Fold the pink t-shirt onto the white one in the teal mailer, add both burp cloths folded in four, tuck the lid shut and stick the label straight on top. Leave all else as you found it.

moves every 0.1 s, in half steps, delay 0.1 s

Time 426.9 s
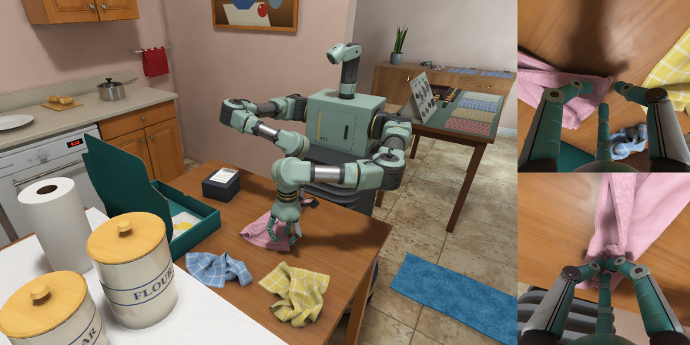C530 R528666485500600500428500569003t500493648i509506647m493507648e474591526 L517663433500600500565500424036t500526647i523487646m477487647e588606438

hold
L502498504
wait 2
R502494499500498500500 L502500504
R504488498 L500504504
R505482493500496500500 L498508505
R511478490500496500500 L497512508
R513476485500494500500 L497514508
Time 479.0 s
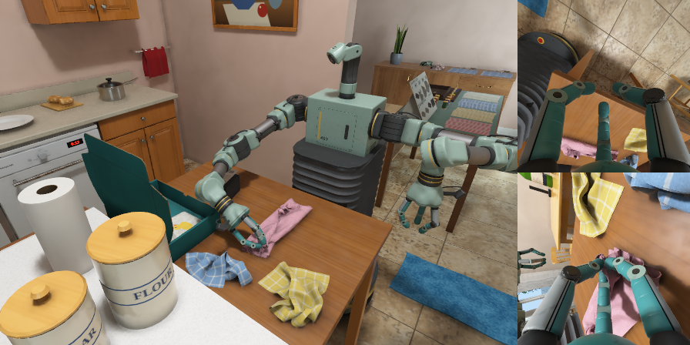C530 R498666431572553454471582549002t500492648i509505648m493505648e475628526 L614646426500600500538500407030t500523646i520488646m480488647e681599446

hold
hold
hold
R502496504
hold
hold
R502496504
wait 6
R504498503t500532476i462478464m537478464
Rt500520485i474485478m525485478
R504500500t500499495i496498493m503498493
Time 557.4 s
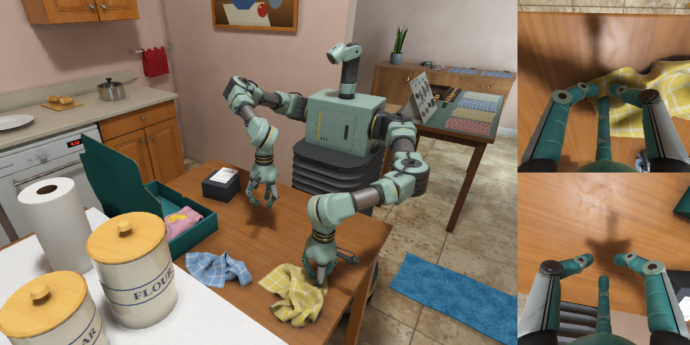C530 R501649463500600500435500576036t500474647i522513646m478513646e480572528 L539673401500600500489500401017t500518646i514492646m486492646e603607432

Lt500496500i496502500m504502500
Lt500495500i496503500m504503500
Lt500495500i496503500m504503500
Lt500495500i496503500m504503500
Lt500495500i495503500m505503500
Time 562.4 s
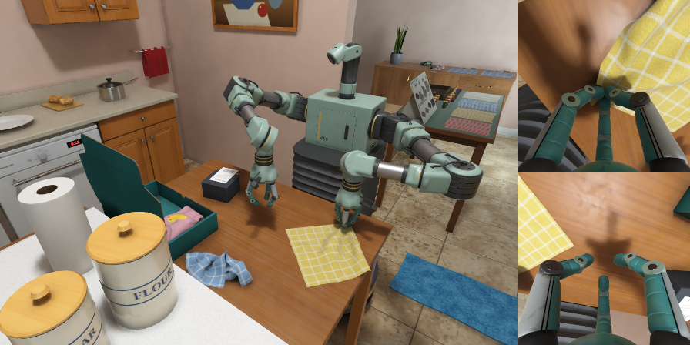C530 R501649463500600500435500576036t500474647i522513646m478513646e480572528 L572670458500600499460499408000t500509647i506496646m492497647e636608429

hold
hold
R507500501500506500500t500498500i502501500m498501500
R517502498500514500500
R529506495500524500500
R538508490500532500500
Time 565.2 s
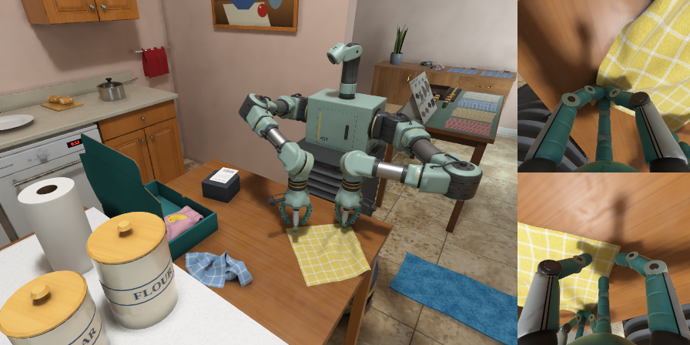C530 R528667453500600500511500599040t500472647i524514646m476514646e494583511 L572671458500600500460500408000t500509647i506496646m492497647e635608429

R500528500 L491496500
R503524501 L491498500
R503518501
L495498503
hold
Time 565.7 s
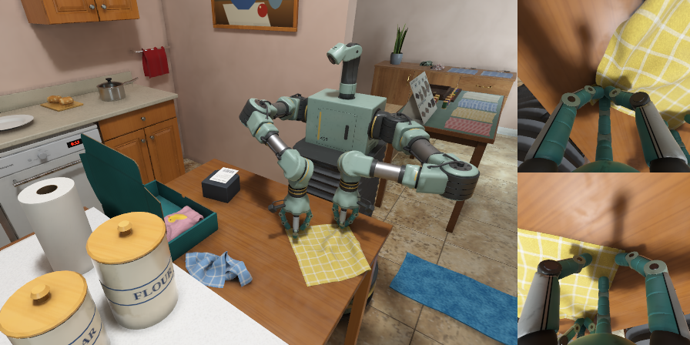C530 R528672453500600500511500599040t500472647i524514646m476514646e495587510 L570670457500600500460500408000t500509647i506496646m492497647e633608429

R499500503
hold
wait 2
R499500503500502500500i500500501
L498496501
hold
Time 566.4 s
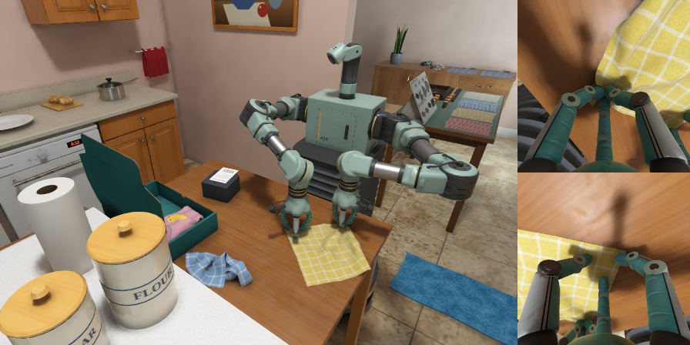C530 R528673452500600500511500599040t500472646i524514646m476514646e495588509 L569670458500600500460500408000t500509647i506496646m492497647e633608429

hold
hold
hold
R499502503
Ri501501500
R499504503
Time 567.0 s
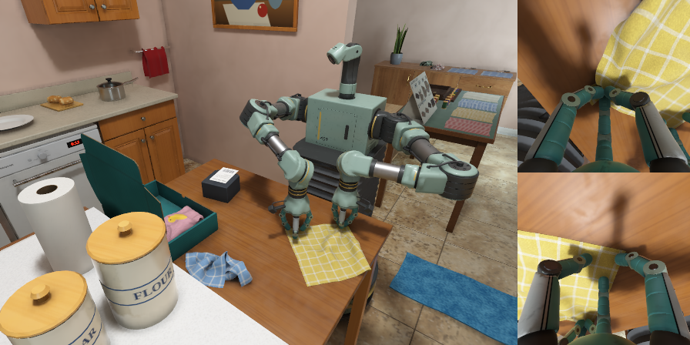C530 R528673452500600500512500599039t500472646i524514647m476514646e495588509 L569670457500600500460500408000t500509647i506496646m492497647e633608429

Ri502500501
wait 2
Rt500504500i497498500m504498500
Ri496498500
Rt500505500
Rt500504500i497498500m504498500
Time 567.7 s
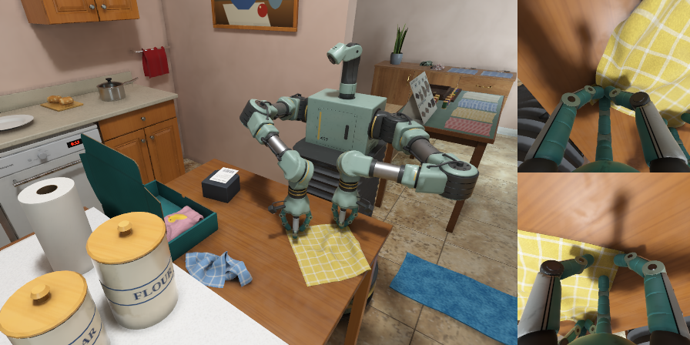C530 R528673452500600500512500599033t500475646i521513646m479513646e495588509 L569670457500600500460500408000t500509647i506496646m492497647e633608429

Rt500504500i497498500
Rt500504500i497498500m503498500
Rt500504500m503498500
R500502504t500504501i497498501m503498501
Rt500504501i497498501m503498501
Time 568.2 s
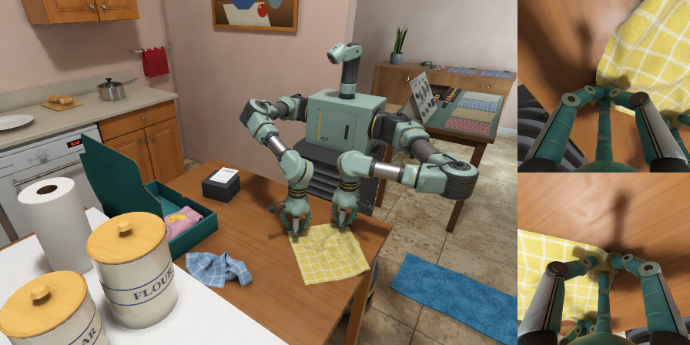C530 R528673452500600500512500599023t500482646i517510646m483510646e495588509 L569670457500600500460500408000t500509647i506496646m492497647e633608429

Rt500504500m504498500
Rt500506500i496497500m505497500
Rt500506500i496497500m505497500
Rt500505500i496497500m505497500
Rt500505500i496498500m505497500
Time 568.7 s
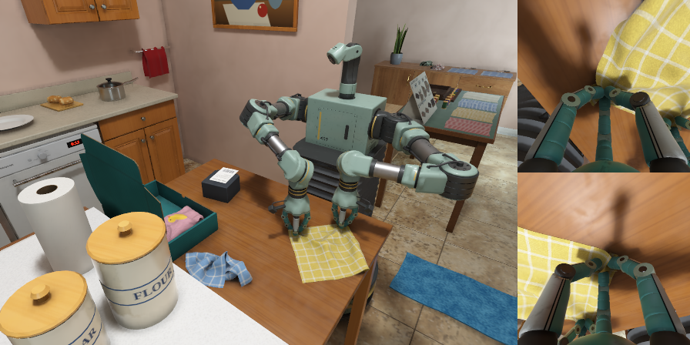C530 R528673452500600500512500599011t500489647i513507647m487508647e495588509 L569670457500600500460499408000t500509647i506496646m492497647e633608429

Rt500506500i495497500m501500500
Ri495497500m500500499
Rt500502499i495496499
Rt500507496i493494495m508495496
Rt500518489i479486485m522487486
Rt500528481i469480472m533481474
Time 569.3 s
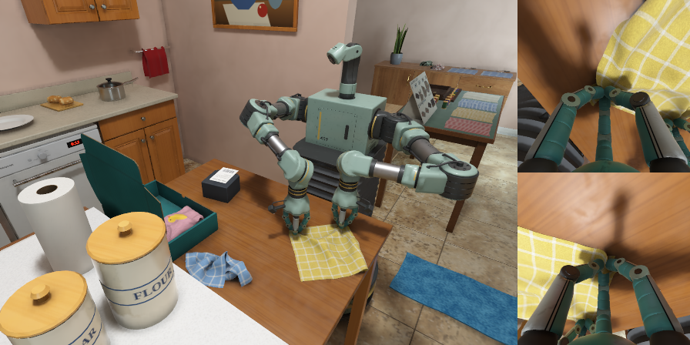C530 R528672452500600500512500599005t500493647i508507647m489506646e495588509 L569670457500600500460500408000t500509647i506496646m492497647e633608429

Rt500531477i465478466m535480468
Rm535480469
Ri466478467
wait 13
R498490505 L499488503
R499472507501504502500 L499476503
R497448513501506502500 L497456504
R498426519500510500500 L497442504
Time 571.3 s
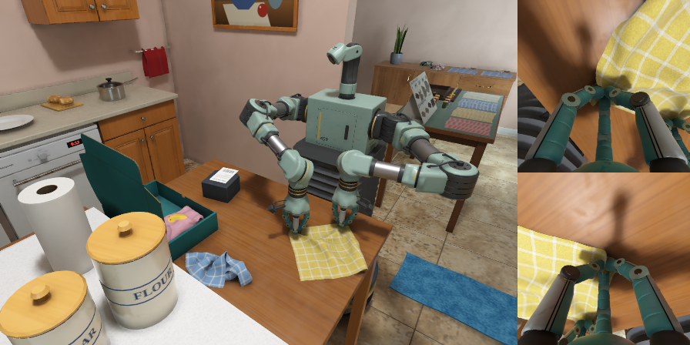C530 R528672453500600500512500599003t500494647i507507646m490506646e495587510 L569669457500600500460500408000t500509647i506496646m492497647e633607429

R496414529500518500500e491438527 L496432504
R494414537500526500500 L494426505
R495418547500530500500 L494426505
R494424555500532500500 L494428505
R495428561500534500500 L494428505
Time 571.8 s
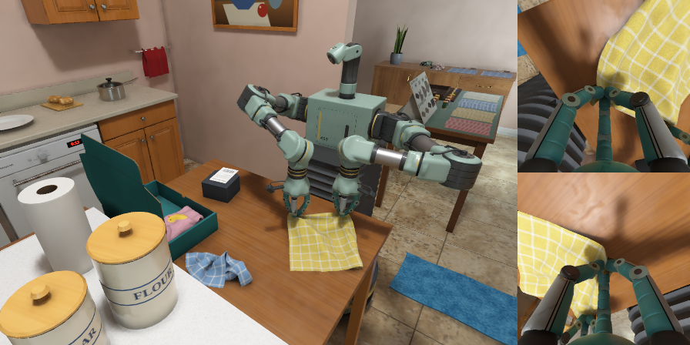C530 R527656458500600500525500597002t500494647i507507646m490506646e492575515 L568656458500600500460499408000t500509647i506496646m492497647e632599429

R496430564500534500500 L495428507
R502432566500534500500 L496428509
R507430563500534500500 L496428509
R514428560500532500500 L497426508
R517426556502530499500 L498424510
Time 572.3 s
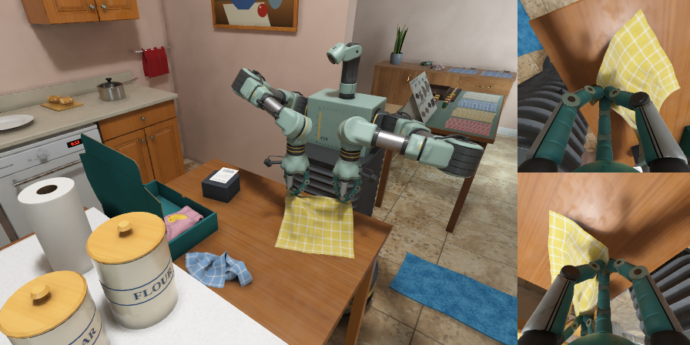C530 R527642470500600499547501588002t500494647i507507646m491506645e488563526 L567642459500600500460500408000t500509647i506496646m492497647e631591430

R520424553502528499500 L501424511500502500500
R520424553502528499500 L502424513
R520424553500528500500 L503424514
R520424553500528500500 L504422516
R519422551500526500500 L505422520499502498500
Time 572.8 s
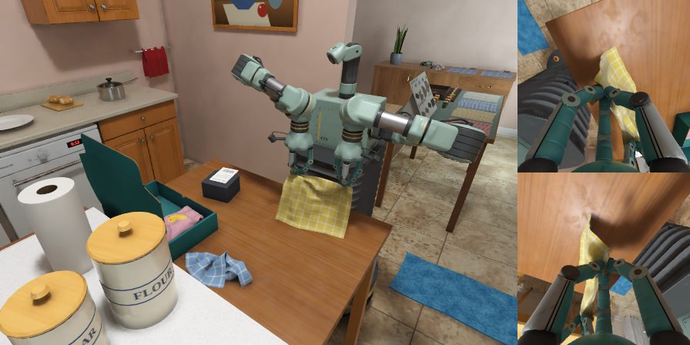C530 R531627481500600500565500576002t500494647i506507646m491506645e488553535 L567627460499600500459500409000t500509647i506496646m492497647e630581432

R521424550500526500500 L504424521
R519436542500522500500 L505436520
R515450535502518499500 L504450516
R508468521 L503468510
R504482512
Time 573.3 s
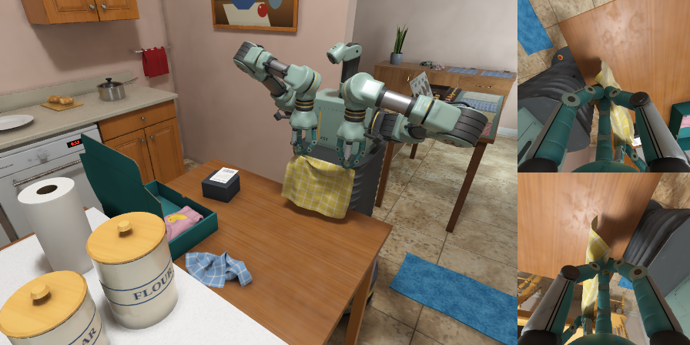C530 R535613489500600499577501564002t500494647i506507646m491506645e490544543 L568613464500600499459499409000t500509647i506496646m492497647e630572435

R500494504500502500500
hold
hold
hold
hold
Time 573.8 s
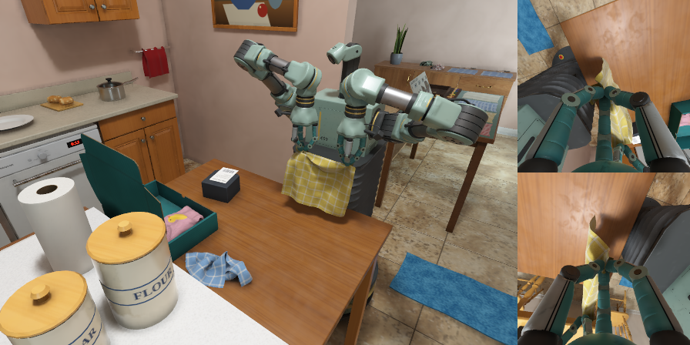C530 R535611490500600500578500562002t500494647i506507646m491506645e490543544 L568611464500600500459500409000t500509647i506496646m492497647e629570436

hold
hold
hold
hold
hold
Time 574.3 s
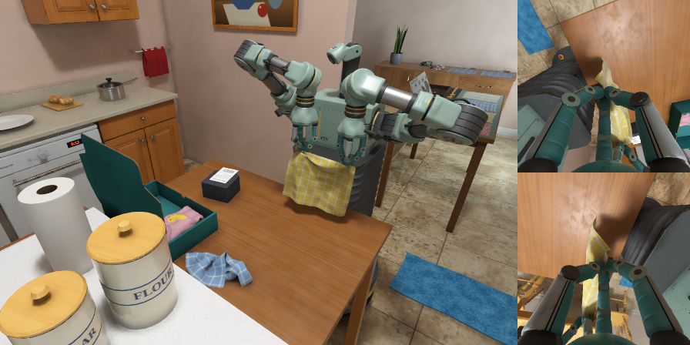C530 R535611491500600500578500562001t500494646i506507646m491506645e490543544 L568611464500600499459500409000t500509647i506496646m492497647e629570436

hold
hold
hold
hold
hold
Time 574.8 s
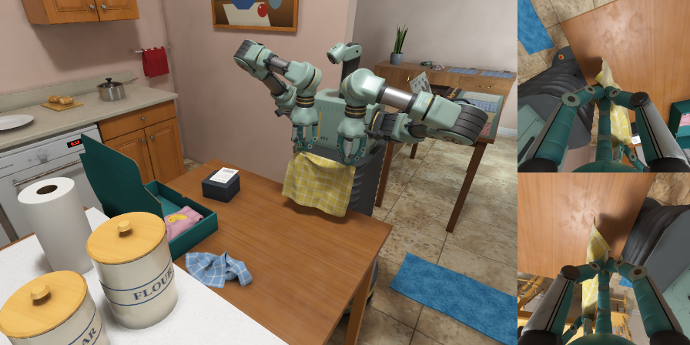C530 R535611491500600500578500562001t500494646i506507646m491506645e490543544 L569611464500600499459500409000t500509647i506496646m492497647e629570436

hold
hold
hold
hold
hold
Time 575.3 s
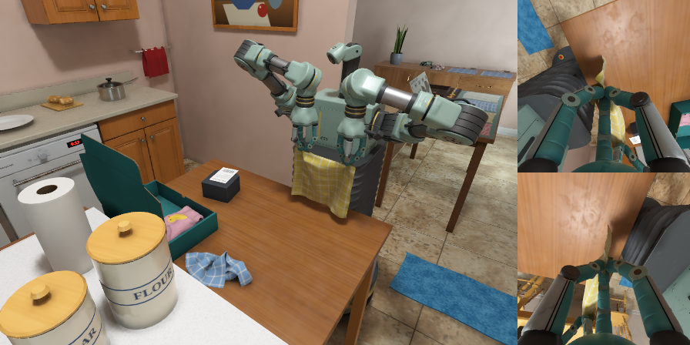C530 R535611491500600500578500562001t500494646i506507646m491506645e490543544 L569611464500600499459500409000t500509647i506496646m492497647e629570436

hold
hold
hold
hold
hold
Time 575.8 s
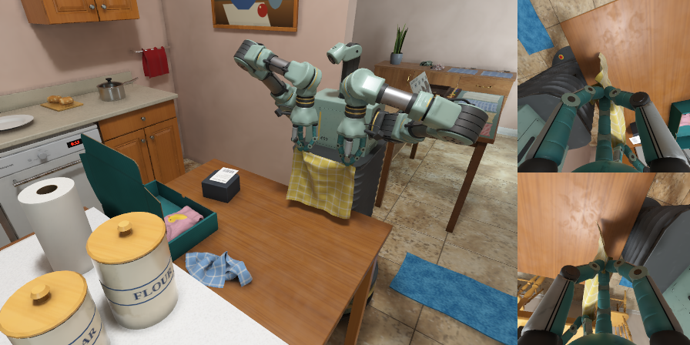C530 R535611491500600500578500562001t500494646i506507646m491506645e490543544 L569611464500600499459500409000t500509647i506496646m492497647e629570436

hold
hold
hold
hold
hold
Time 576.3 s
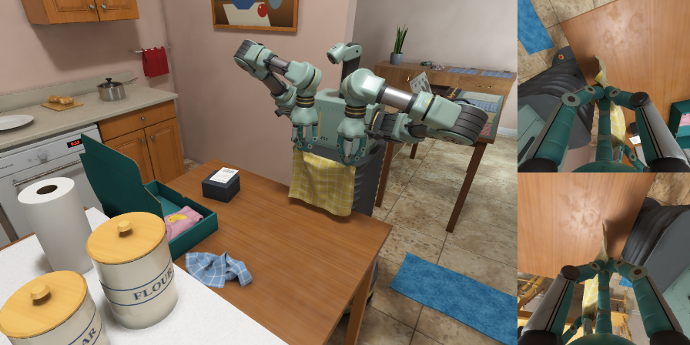C530 R535611491500600500578500562001t500494646i506507646m491506645e490543544 L569611464500600499459500409000t500509647i506496646m492497647e629570436

hold
hold
hold
hold
hold
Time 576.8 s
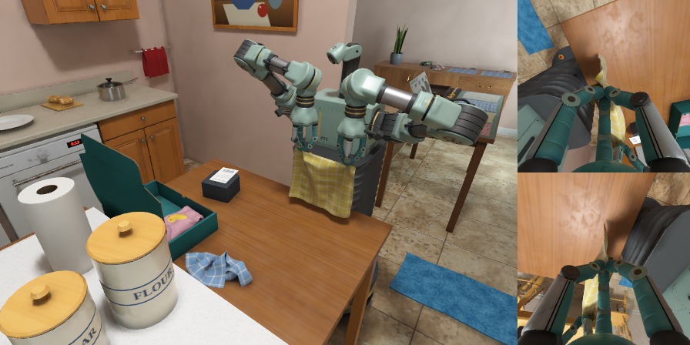C530 R535611491500600500578500562001t500494646i506507646m491506645e490543544 L569611464500600499459500409000t500509647i506496646m492497647e629570436

hold
hold
hold
hold
hold
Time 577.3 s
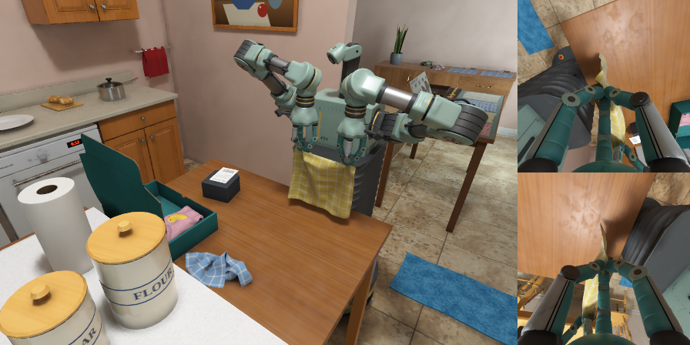C530 R535611490500600500578500562001t500494646i506507646m491506645e490543544 L569611464500600499459500409000t500509647i506496646m492497647e629570436

hold
hold
hold
hold
hold
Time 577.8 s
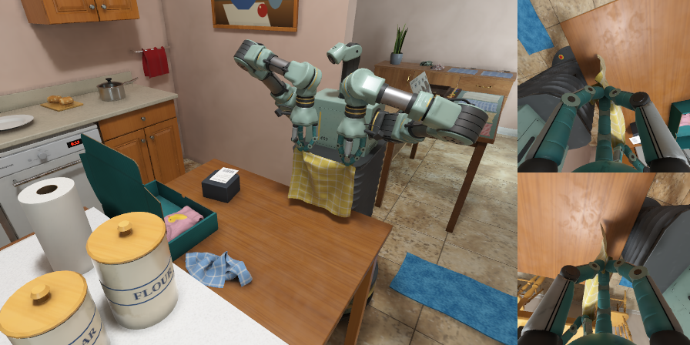C530 R535611491500600500578500562002t500494647i506507646m491506645e490543544 L569611464500600499459500409000t500509647i506496646m492497647e629570436

hold
hold
hold
hold
hold
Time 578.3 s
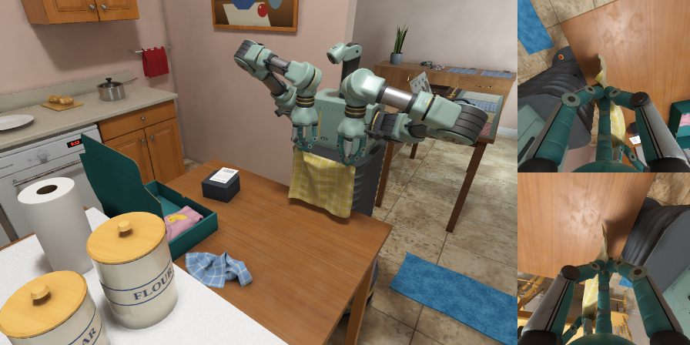C530 R535611490500600500578500562002t500494647i506507646m491506645e490543544 L569611464500600499459500409000t500509647i506496646m492497647e629570436

hold
hold
hold
hold
hold
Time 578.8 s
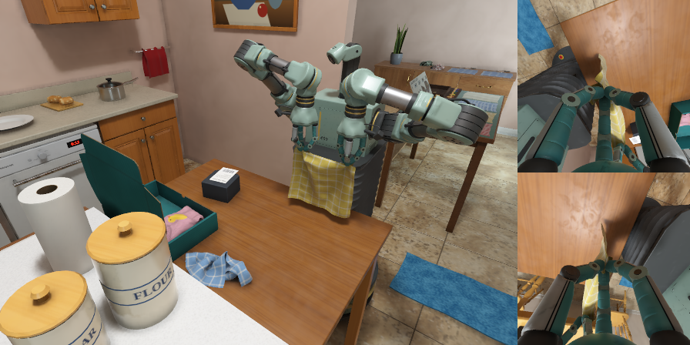C530 R535611491500600500578500562002t500494647i506507646m491506645e490543544 L569611464500600499459500409000t500509647i506496646m492497647e629570436

hold
hold
hold
R496508497 L496508497
R491520491 L491520491
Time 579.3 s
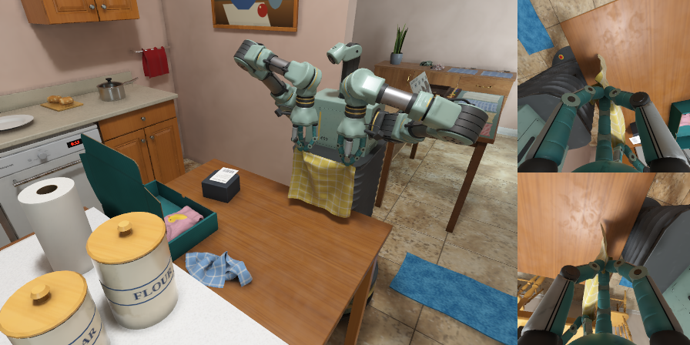C530 R535611491500600500578500562002t500494647i506507646m491506645e490543544 L569611464500600499459500409000t500509647i506496646m492497647e629570436

R484538481 L484538481
R477550471 L477552471
R470556463 L470556463
R465556457 L466556459
R461552454 L464552455
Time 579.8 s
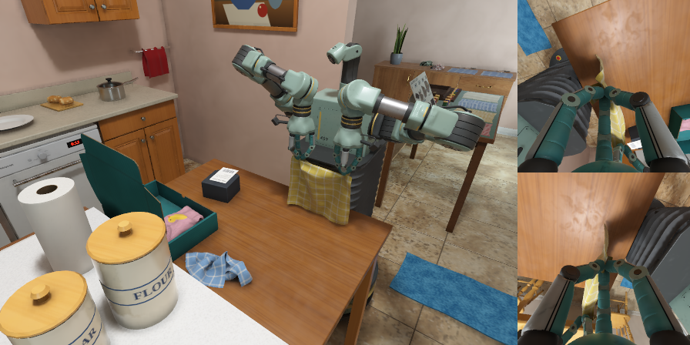C530 R532619486500600500578500562002t500494646i506507646m490506646e488548540 L565619459500600500459500409000t500509647i506496646m492497647e628575434

R461550453 L462548452
R461546453 L461546450
R460546451 L461544448
R459544449 L460546451
R460546451 L460546451
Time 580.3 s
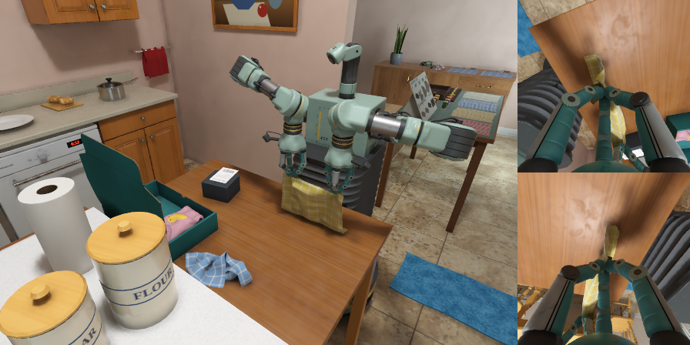C530 R524630476500600500578500562002t500494646i506507646m490506646e486556533 L557630449501600500459500409000t500509647i506496646m492497647e624581432

R460546451 L460546451
R460546451 L461546450
R460548451 L461546450
R460546451 L461546450
R460546451 L461546448
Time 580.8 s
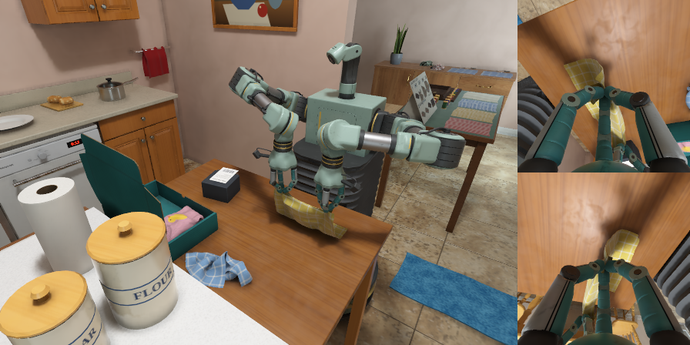C530 R515640465500600500578500562002t500494646i506507646m490506646e486564527 L549640438501600500459500409000t500509647i506496646m492497647e618587431

R462544452 L461544450
R466538459 L468538458
R473530469 L475528468
R484516481 L484516481
hold
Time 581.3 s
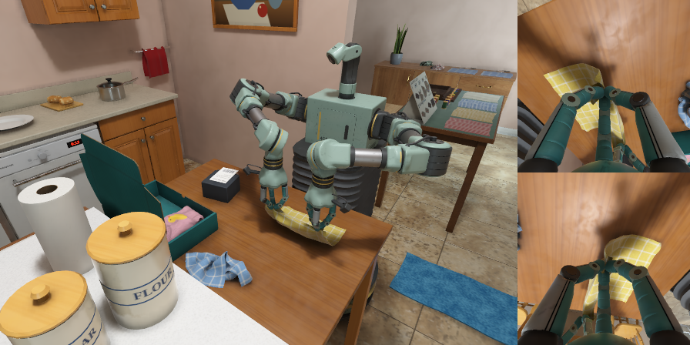C530 R508649455500600500578500562002t500494646i506507646m490506646e487573521 L541649428501600500459500409000t500509647i506496646m492497647e611592431

hold
R499498503
hold
hold
hold
hold
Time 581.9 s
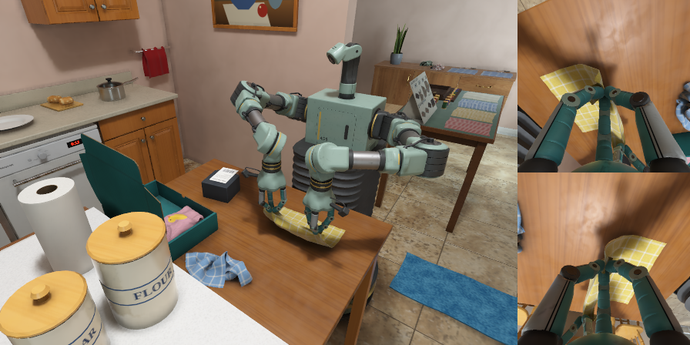C530 R507650454500600500578500562002t500494646i506507646m490506646e487574520 L540650427500600499459500409000t500509647i506496646m492497647e611592431

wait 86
R504504507 L504504507
R505512511 L507512514
R509524518 L513524522
R514530524 L517530530
R518532531e491508504 L522532536
R522530536 L525530541
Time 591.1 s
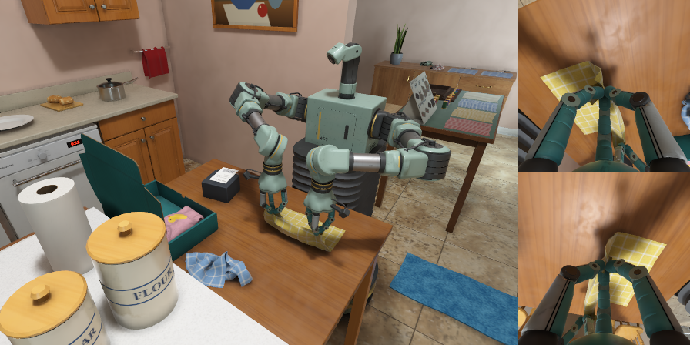C530 R508653456500600500578500562002t500494646i506507646m490506646e486575520 L542653430500600499459499409000t500509647i506496646m492497647e612595431

R525526541 L527524545
R526522543 L530522546
R527520545 L530520546
R527520545 L530520546
R528522542 L529522544
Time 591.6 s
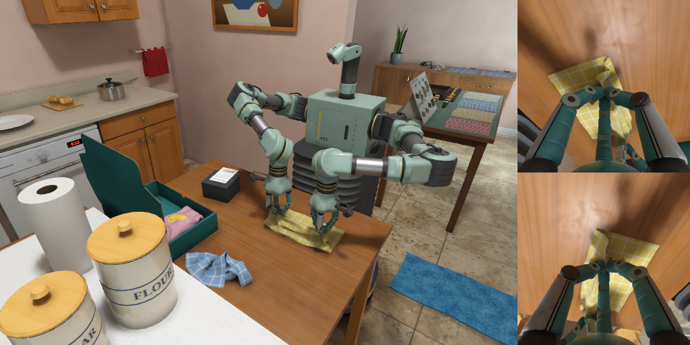C530 R513659463500600500578500562002t500494646i506507646m491506646e483575522 L547659438500600499459499409000t500509647i506496646m492497647e617599429

R528522542 L530524543
R528524542 L530524543
R527526540 L530526543
R529528539 L530526541
R528528538 L529526539
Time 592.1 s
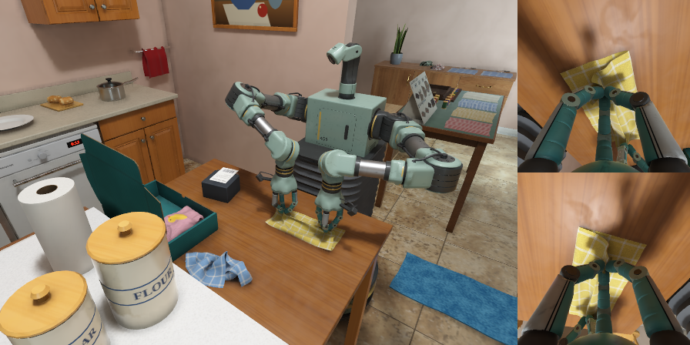C530 R519664471500600500578500562002t500494646i506507646m491506646e482576524 L553664446500600499459499409000t500509647i506496646m492497647e621603429

R523524533 L524524535
R518518527 L521520528
R512510519
hold
hold
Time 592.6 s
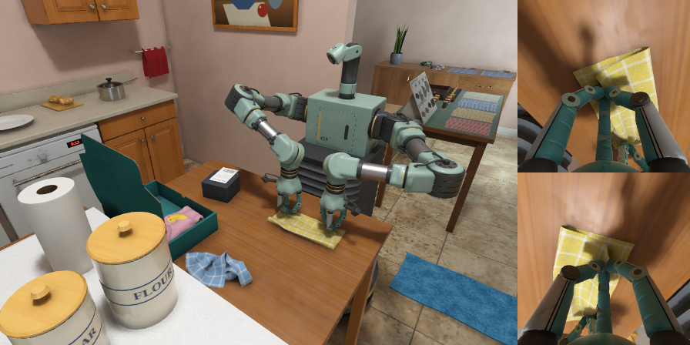C530 R523669477500600500578500562002t500494646i506507646m491506646e481578523 L558669452500600499459499409000t500509647i506496646m492497647e624607429

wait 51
Rt500530478i468478468m533480470
Rt500521485i476483478m526485479 Lt500478485i474516477m528515476
Rt500500495i496494493m507496494 Lt500498495i495503493m507502492
Rt500483500i514504500m490506501 Lt500514499i513493499m488492499
Rt500481501i517507501m487508502 Lt500517500i517490500m485489500
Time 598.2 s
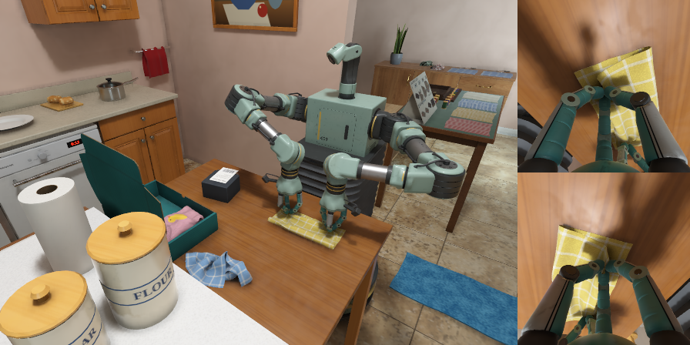C530 R524670477500600500578500562003t500492646i507506646m490505645e481578523 L558670453500600499459500409001t500510646i507496646m492497646e624607429

Rt500481502i517509503m485510503 Lt500518502i518489502m483488502
Rt500493500i508505501m492505501 Lt500507501i509495502m491494502
R501498502t500499500i502501500m498501500 Li502499501m497499501
Lt500498500m501501500
Lm501501500
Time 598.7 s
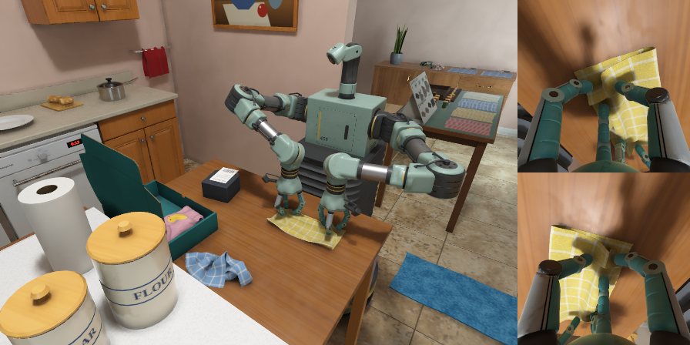C530 R524670477500600500578500562037t500473647i523513646m477513647e481578523 L558670453500600499459500409037t500527647i523487646m477487647e624607429

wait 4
R499496503 L500496504
R500484504 L502482504500504500500
R498466505 L502466504500510500500
R495448507500502500500 L499450503500520500500
R487438509500506500500 L496444504500532500500
R470438513500508500500 L488446508500540500500
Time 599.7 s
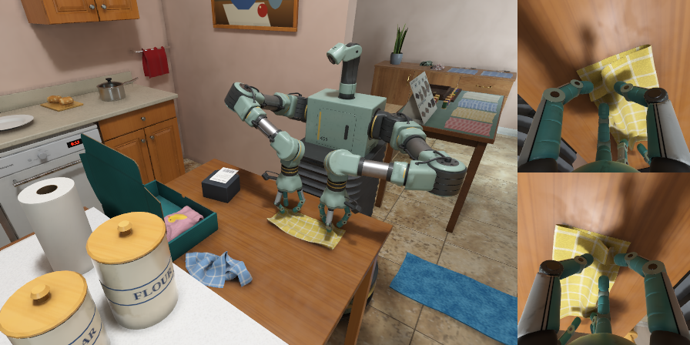C530 R523666478500600500579500562036t500474647i523513646m478513647e481575525 L558666453500600499454500411036t500526646i523487646m477487647e624604429

R454442516500510500500 L479452511500544500500
R439448522500512500500 L471460514500546500500
R432452525500512500500 L465468515500548500500
R431458528500512500500 L463474516500548500500
R435462526500510500500 L464480518500548500500
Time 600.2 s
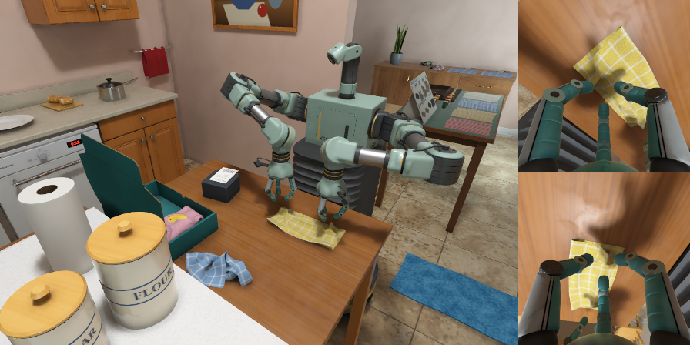C530 R514655480500600500583500556036t500474647i523513646m478513647e476569534 L554657454500600500430500429036t500526646i523487646m477487647e620596429

R439466526500510500500 L464484518500548500500
R443468524500510500500 L464488518500548500500
R443472524500510500500 L463490521500548500500
R443472524500510500500 L462490522500548500500
R441476525500510500500 L460490522500548500500
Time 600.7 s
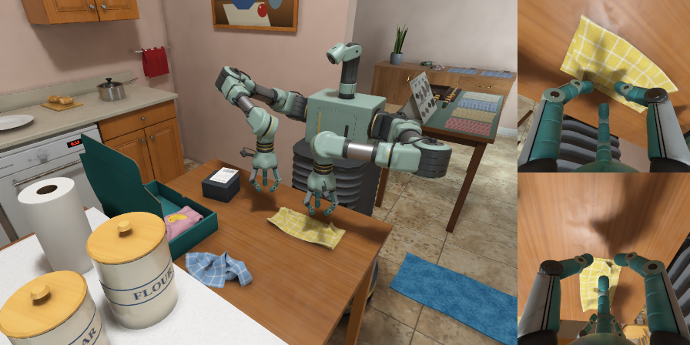C530 R501648485500600500587500550036t500474647i523513646m478513647e470566545 L547654458500600500410500457036t500526646i523487646m477487647e611593431

R441476525500508500500 L457490526500548500500
R439478526500510500500e487492540 L455492527500548500500
R439480526501510502500 L454494528500546500500
R446486522501508502500 L459496525500540500500
R458488519500506500500 L468496521501532502500
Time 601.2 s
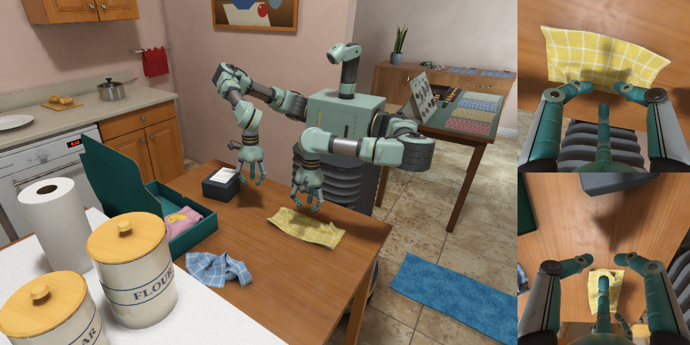C530 R489644490500600500590500544036t500474647i523513646m478513647e467564555 L538653463500600500401500490036t500526646i523487646m477487647e601590434

R475494513500504500500 L479496513501520502500
hold
R499496503
L503498501
hold
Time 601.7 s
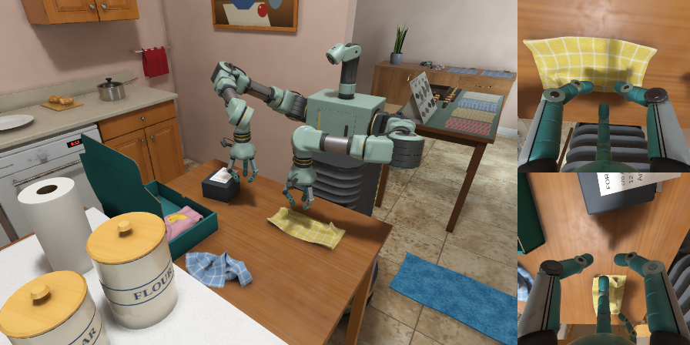C530 R483643493500600500591500541036t500474647i523513646m478513647e465564559 L533652465500600500400500504036t500526646i523487646m477487647e597589436

hold
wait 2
L504498500
R504498498
hold
hold
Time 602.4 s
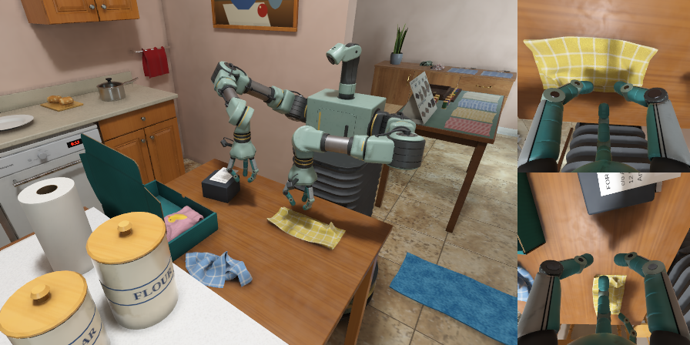C530 R483643493500600500591500541036t500474647i523513646m478513647e465564559 L533652465500600500400500504036t500526646i523487646m477487647e597589436

hold
hold
R515500499500498500500t500505500i496498500m504497500 L511498499t500495500i496502500m504502500
R530506494500496500500 L521500494500498500500
R553512489500494500500t500505500i496498500m505498500 L535502489500494500500t500495500i496502500m504502500
R566520485500492500500t500505500i496498500m505498500 L546504484500490500500t500495500i496502500m504502500
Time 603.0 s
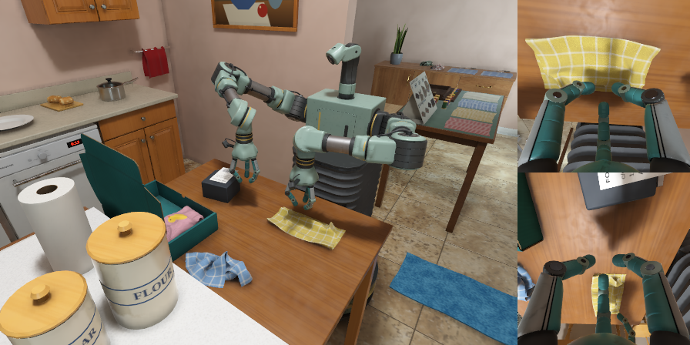C530 R487644492500600500590500543028t500479647i519511646m481511647e466564556 L536653464500600500400500503028t500521646i519489646m481489647e599589435

R576524482500492500500t500505500i496498500m505498500 L552506483500490500500t500495500i496502500m504502500
R580528480500492500500t500505500i496498500m505497500 L555508484500490500500t500495500i496503500m504503500
R580530482500492500500t500505500i496497500m505497500 L553510485500490500500t500495500i496503500m504503500
R579532483500490500500t500505500i496497500m505497500 L552512487500488500500t500495500i496503500m505503500
R577534484500488500500t500505500i496497500m505497500 L550514488500488500500t500495500i496502500m505502500
